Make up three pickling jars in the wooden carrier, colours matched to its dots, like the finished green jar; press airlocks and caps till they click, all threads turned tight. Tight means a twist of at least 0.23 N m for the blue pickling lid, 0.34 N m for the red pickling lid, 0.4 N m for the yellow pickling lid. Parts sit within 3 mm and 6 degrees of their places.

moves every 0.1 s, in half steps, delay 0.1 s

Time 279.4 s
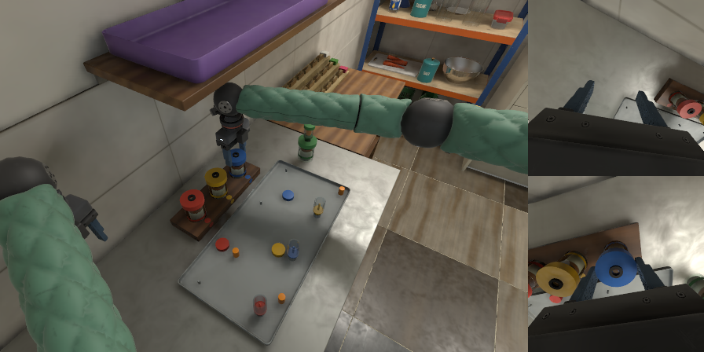C547 R477661421500600499553500585066e601600386 L410636321500600500537500593075e494605227

R501502496502500501500 Le489460511
Le486452503
Le487452506
Le489452506
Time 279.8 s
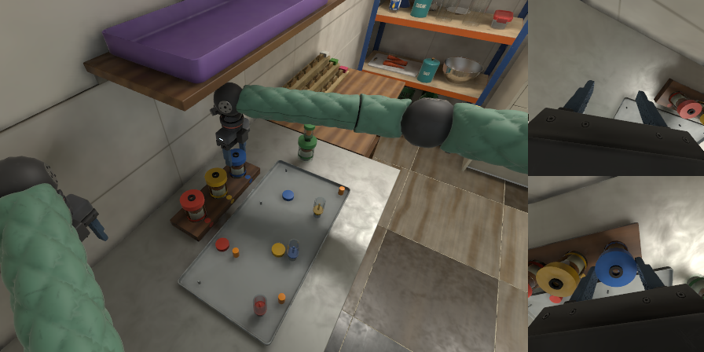C547 R477661421500600499553501585066e601600386 L410636321499600500538500593075e491601224

Le491452512
Le493454517
Le495454517
Le497456518
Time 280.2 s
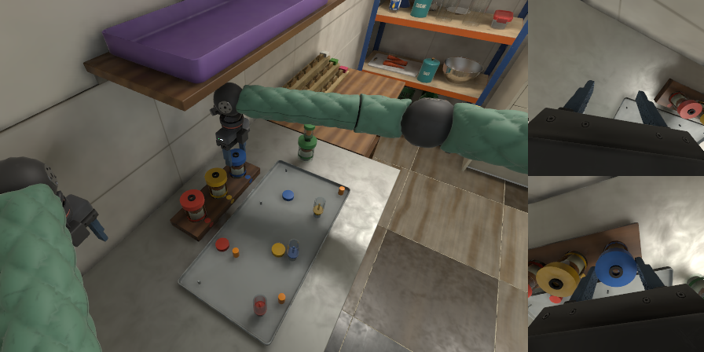C547 R477661421500600500553500585066e601600386 L410636321499600500537500593075e487594219

Le497454523
hold
hold
hold
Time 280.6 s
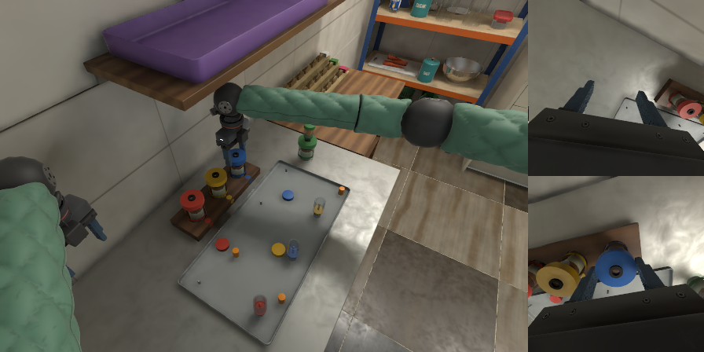C547 R477661421500600500553500585066e601600386 L409636321499600500537500593075e485586216

hold
R501504496500500500511 L512500507503500503500
R501502496 L522502520503500508500
R501496496 L538508539507502514500e508512523
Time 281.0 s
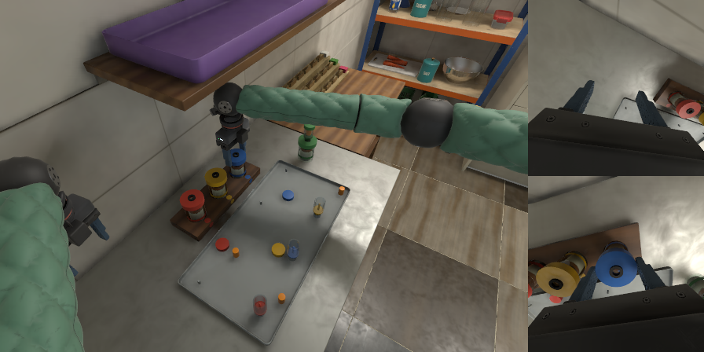C547 R477661421500600499553500585076e601600386 L411637322498600501537499593075e485586215

R503482497 L554510558510504519500
R503468497 L568512568512504524500
R503462497 L575512575516504526500
R503466497 L575514577516504526500e517528533
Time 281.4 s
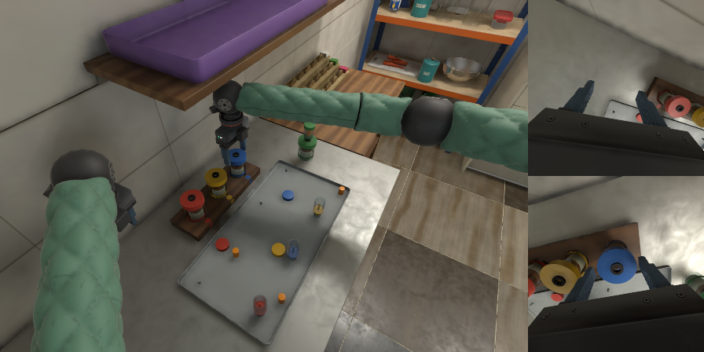C547 R477658421500600500553500585077e601599387 L422640335483598509540499592075e485590214

R503476497 L571514580515504527500e519522540
L573514581515504527500
L576518580516504526500
R499496497 L575514577514504525500
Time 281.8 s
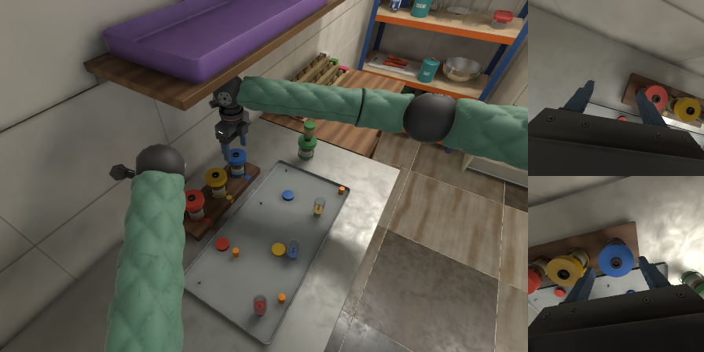C547 R478654421500600500553500585077e602598387 L438643353464591520543498590075e487595217

L576512578515506527500e527524556
L573510575515504527500e528520559
L576512578515504527500e534524565
L576512578515504527500e540528572
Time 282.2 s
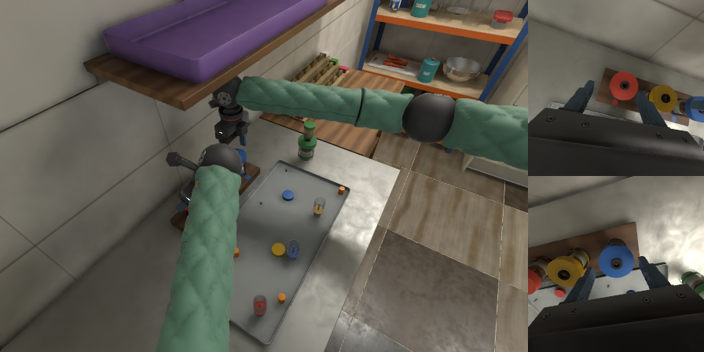C547 R477654421500600500553500585077e601598387 L451646368449581529546497589075e491600225

L576512578515504527500e544526574
R501496496 L575512577515504527500e547526575
L575510577515506527500e551526577
L575510575513506527500e556526576
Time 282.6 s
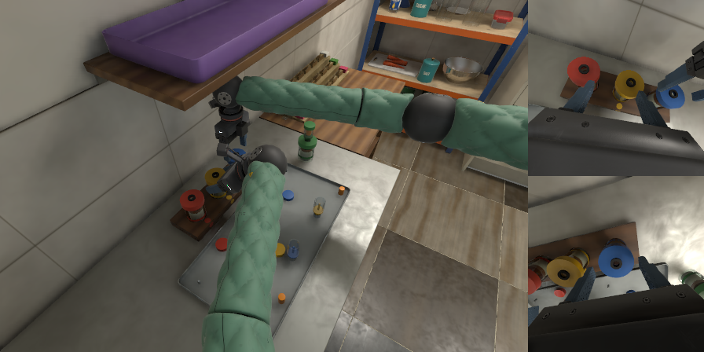C547 R477654421500600500553500585077e601598387 L469650388434564539549498587075e498604238

L574510573513504527500e561524578
L568510566516504526500e560524576
L557506557514504525500e556522564
L540510544511504520500e551520555
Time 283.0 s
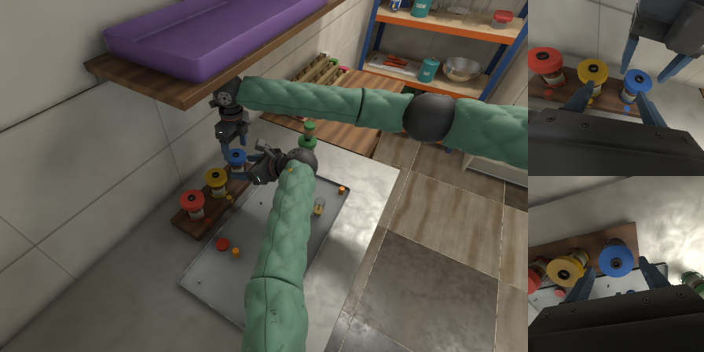C547 R478654421500600500553500585077e601598387 L484653404424546547552499585075e508608252

L527520535507502514500
L510536528
L504548527
L495540517
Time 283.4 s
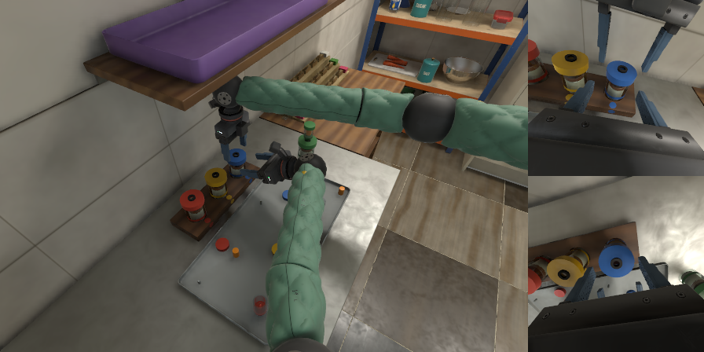C547 R477654421500600500553500585077e601597387 L489660412421538549553500585075e517612260

L495528507
L496512500
hold
hold
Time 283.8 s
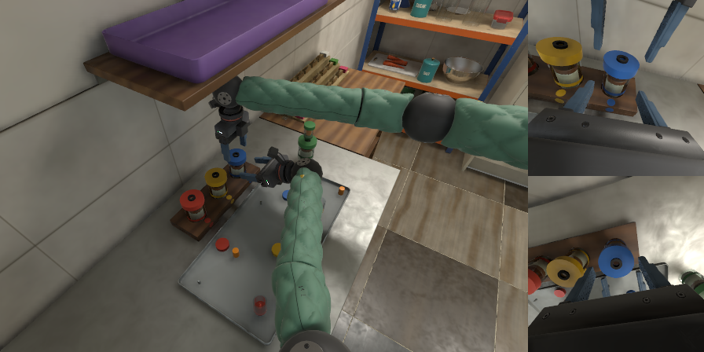C547 R477654421500600500553500585077e601598387 L488665414421538549553500585075e521615263

hold
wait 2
L501494496
L502492494
hold
